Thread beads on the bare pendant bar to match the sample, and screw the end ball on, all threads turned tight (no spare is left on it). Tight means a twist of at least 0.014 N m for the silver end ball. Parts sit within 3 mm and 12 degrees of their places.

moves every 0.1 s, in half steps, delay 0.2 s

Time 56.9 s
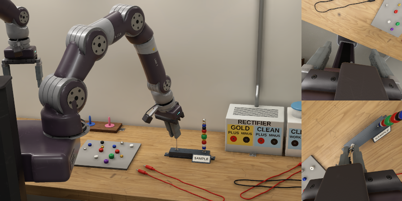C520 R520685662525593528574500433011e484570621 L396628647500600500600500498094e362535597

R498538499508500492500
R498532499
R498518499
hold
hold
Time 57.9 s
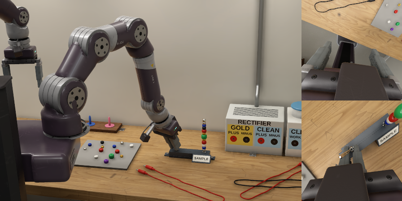C520 R520695662533588536574500433011e486579624 L396628647500600500600500498094e362535597

hold
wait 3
R498482499
R498464499
R497450497492500508500
R498444499484500517500
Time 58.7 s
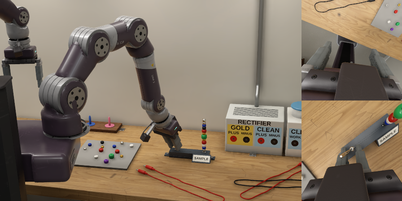C520 R520694662533588536574500433022e485578623 L396628647500600500600500498094e362535597

R499444498478500520500e499452498 Le500502500
R499446498475500523500e505460505 Le500504500
R497448497471500524500
R497448497471500524500
R497446497471500524500
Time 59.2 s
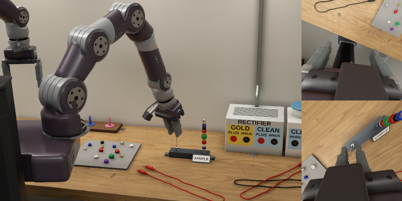C520 R520681662520595523574500433022e484567621 L396628647500600500600500498094e362536597

R493444498475500523500
R480438501483496515500
R461438508491492506500
R430462517497486503500
R409492524501482502500
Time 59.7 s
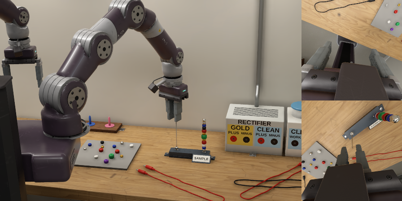C520 R519666662501600501575500434022e483564622 L396628647500600500600500498094e361536597

R407520525500478500500
R413538523500474500500
R415550523501474502500
R415554523501476502500
R413556523500478500500
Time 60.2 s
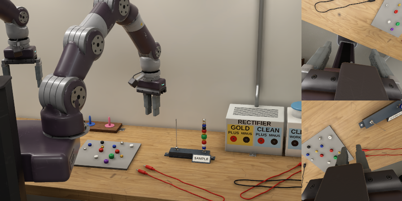C520 R498666668501600500585499448022e472560626 L396628647500600500600500498094e362536597

R411558522500478500500
R411556522502476501500
R414558521502476501500
R427556520501480502500
R440554516500484500500
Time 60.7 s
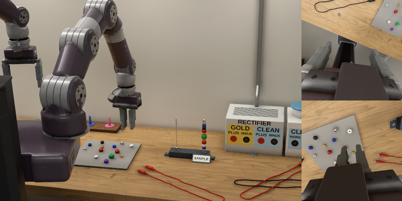C520 R476681674500600500595499467022e462568636 L396628647500600500600500498094e362536597

R463546510502490499500
R482536503
R495520497
R499506498
hold
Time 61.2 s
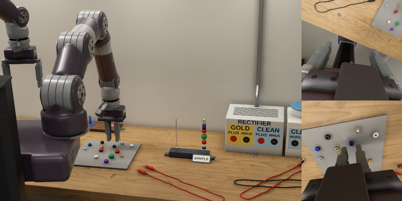C520 R463695678501600500598499479022e455578643 L396628647500600500600500498094e362536597

hold
R498510499
R498522499
R499526498
R499522498
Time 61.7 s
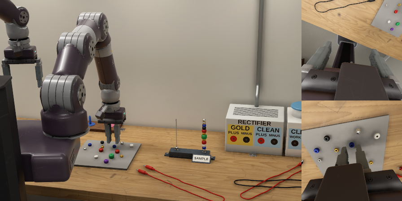C520 R463697678500600500598500479022e456579644 L396628647500600500600500498094e362536597

R499514498
hold
hold
R498496499500500500497
hold
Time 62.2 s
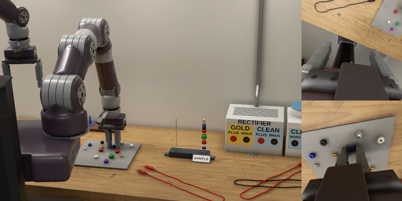C520 R463702678500600500598500479022e456584645 L396628647500600500600500498094e362536597

R498498499500500500497
R499498498500500500497
R499498498500500500497
R499498498500500500497
R498498499500500500497
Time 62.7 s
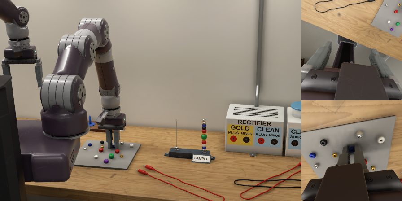C520 R463702678500600500598500479016e456584645 L396628647500600500600500498094e362536597

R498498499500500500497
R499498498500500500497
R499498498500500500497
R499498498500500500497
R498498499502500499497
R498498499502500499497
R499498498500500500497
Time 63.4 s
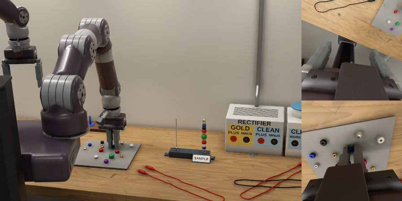C520 R463702678500600500598500479014e456584645 L396628647500600500600500498094e362536597

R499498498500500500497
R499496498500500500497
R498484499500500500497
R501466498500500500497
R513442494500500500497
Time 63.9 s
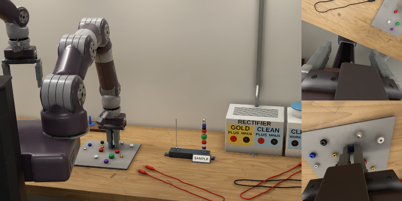C520 R463701678500600500598500479014e456583645 L396628647500600500600500498094e362536597

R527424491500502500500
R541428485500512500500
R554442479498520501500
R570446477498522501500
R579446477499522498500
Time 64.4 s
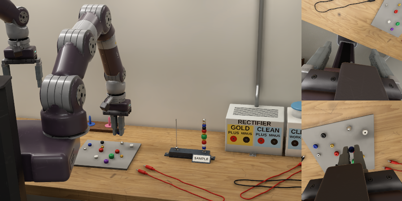C520 R470686676500600501596500474014e459572639 L396628646500600500600500498094e362536597

R583444476499522498500
R582442474499524498500
R578446475500526500500
R572452477498528501500
R574458476498526499500
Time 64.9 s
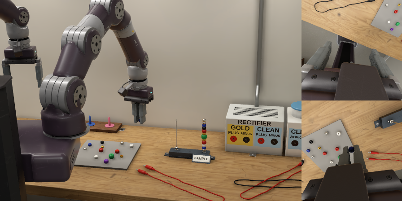C520 R491672670500600501589501454014e469563630 L396628647500600500600500498094e362536597

R580464474499522498497
R586472473499520498497
R583482472499516498497
R565492479499512498497
R542496487500508500497
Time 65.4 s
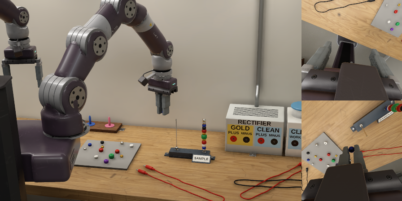C520 R512663664500600500577500436014e478561623 L396628647500600500600500498094e362536597

R519498493500504500497
R503498495499500498497
R497498497499500498497
R498498499499500498497
R498498499500500500497
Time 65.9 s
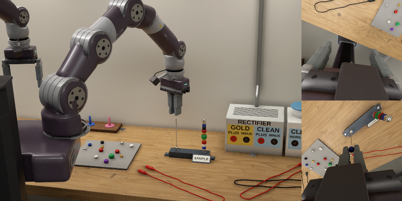C520 R520663662500600500574500433014e483563621 L396628647500600500600500498094e361536597

R498500499500500500497
R499510498
R498520499502500499497
R498522499502500499497
R497520497500500500497
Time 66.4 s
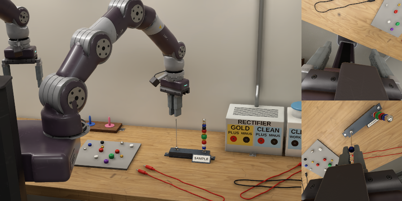C520 R520664662500600500574500433014e484564621 L396628647500600500600500498094e362536597

R497522497500500500497
R499524498501500498497
R500526500509500494497
R498532499513500488497
R498534499518500483500
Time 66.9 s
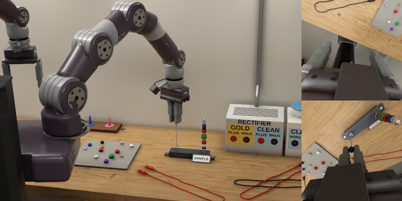C520 R520671662501600501574500433014e485567623 L396628647500600500600500498094e361536597

R500534500523500479497
R500534500525500479497
R499534498523500477500
R499534498523500477500
R498534501523500479500
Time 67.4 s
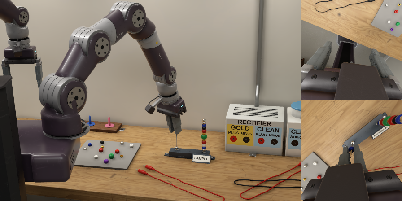C520 R521681662517597519574500433014e485568622 L396628647500600500600500498094e361536597

R498536499520500482500
R499538498517500485500
R498536499510500491500
R498530499
R498518499
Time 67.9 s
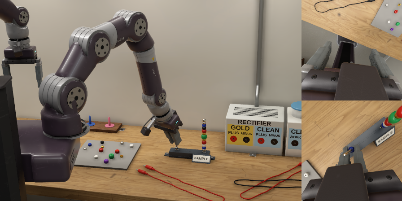C520 R521691662532588535574500433014e486575623 L396628647500600500600500498094e362536597

hold
R498498499500500500497
R498496499500500500497
R499496498500500500497
R499498498500500500497
R498498499500500500497
